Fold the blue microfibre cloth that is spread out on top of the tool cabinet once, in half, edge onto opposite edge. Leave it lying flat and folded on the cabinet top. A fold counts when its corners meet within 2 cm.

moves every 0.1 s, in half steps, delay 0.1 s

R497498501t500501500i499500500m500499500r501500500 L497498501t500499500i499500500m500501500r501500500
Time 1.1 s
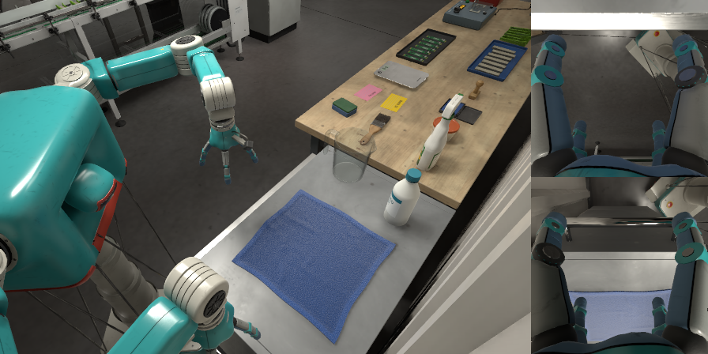C547 R468663302500600500494500600126t500427623i572500623m500572623r428500623e419622250 L466656413500600500505500400126t500573623i573500623m500427623r427500623e437613479

R498498511498500499500t500509500i491500500m500491500r509500500 L506498501498494499500t500491500i491500500m500509500r509500500
R502500527498500496500t500512500i488500500m500488500r512500500 L521500501496484500500t500488500i488500500m500512500r512500500
R505500541496500495500t500511500i489500500m500489500r511500500 L532502501494474499500t500489500i489500500m500511500r511500500
R505502550496498495500t500508499i490500499m500490499r510500499 L539506501493468500500t500492500i489500500m500511500r511500500
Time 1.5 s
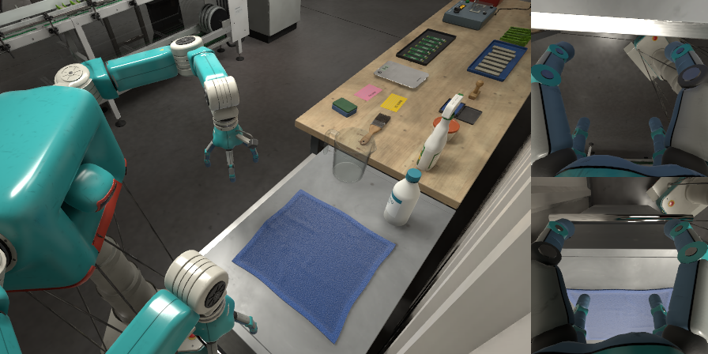C547 R469663305502600499495501600112t500437624i563500624m500563624r437500624e420622251 L469656413501600498513497401113t500563623i563500624m500437624r437500624e437613479

R505504553494498494500t500506500i489500500m500490500r510500500 L543506503493466500500t500494500i489500500m500511500r511500500
R504504554494498494500t500505500i489500500m500489500r511500500 L543506503491466499500t500495500i489500500m500511500r511500500
R504504554495500492500t500505500i488500500m500488500r512500500 L544508501492466498500t500495500i489500500m500511500r511500500
R506504555495500492500t500507500i489500500m500489500r511500500 L544510501492466498500t500494500i489500500m500511500r511500500
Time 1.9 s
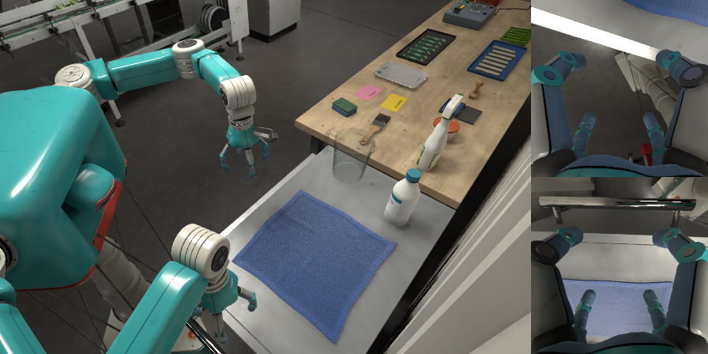C547 R470665317506600495493506600093t500445623i551500623m500551623r449500623e428624258 L479658413502600492537491408093t500555624i551500623m500449623r449500623e438615478

R505506553494498494500t500508500i489500500m500489500r511500500e533504542 L542510500491466499500t500492500i489500500m500511500r511500500
R505506553494498494500t500508500i488500500m500488500r512500500e531488541 L541510502491466499500t500491500i488500500m500512500r512500500
R505508553494500494500t500508500i489500500m500489500r511500500e530486542 L541510502492466498500t500491500i489500500m500511500r511500500
R505510553497500493500t500508500i495500500m500495500r505500500 L541512502492466498500t500492500i495500500m500505500r505500500
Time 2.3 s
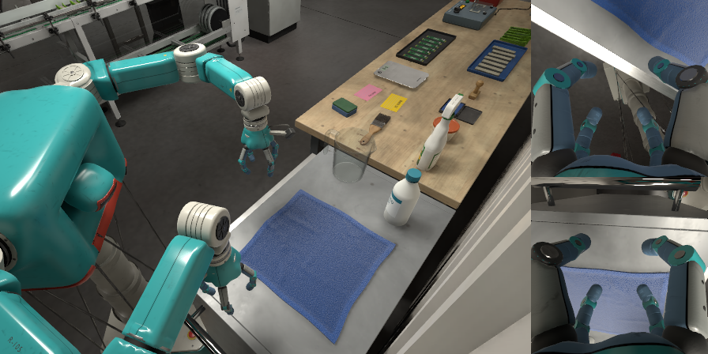C547 R472667328511599490493511599070t500454623i538500624m500538624r462500624e435624267 L489661414505599486560486421071t500546624i538500624m500462624r462500624e439617476

R503510551497498493500t500512500i496500500m500496500r504500500 L539514501491466499500t500489500i495500500m500505500r505500500
R505510550494498494500t500501500i497500499m500497499r503500499 L539516501491464499500t500497500i494500499m500506499r506500499
R505512550494500494500t500507498i486500496m500486496r514500496 L538518503494464499500t500489497i481500494m500519494r519500494
R505512550497500493500t500505500i499500500m500499500r501500500 L538518503494466499500t500497499i498500499m500502499r502500499
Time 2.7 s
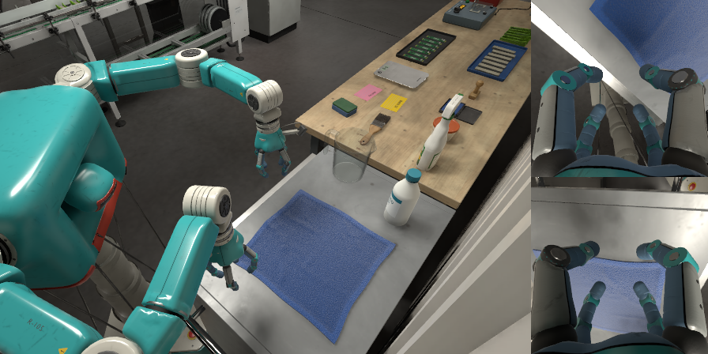C547 R474670339515598487493514599057t500462623i532500623m500532623r468500623e441625277 L498665414510598482578481441055t500537624i531500623m500469623r469500623e440619473

R504514547497498493500t500508498i493500498m500493498r507500498 L537520501491466499500t500490498i491500497m500509497r509500497
R503516544494498494500t500513496i487500495m500487495r513500495 L537522501491466499500t500500501i509500502m500491502r491500502
R503518544494500494500t500500501i504500501m500504501r496500501 L535524500492466498500i507500502m500493502r493500502
R503518544496500495500t500497502 L532526501492466498500
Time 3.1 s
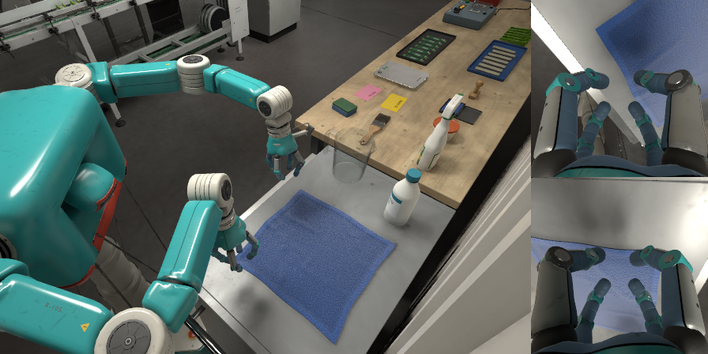C547 R475673350520597483493518598034t500474620i521500620m500521620r479500620e445627287 L507670414515597479591478464043t500530622i526500621m500474621r474500621e441622469

R503520542496498495500 L529528502492466498500
R502522539496498495500 L528530501491466499500
R502524534497500493500 L526530500491466499500
R502524532497500493500 L526532500492466498500
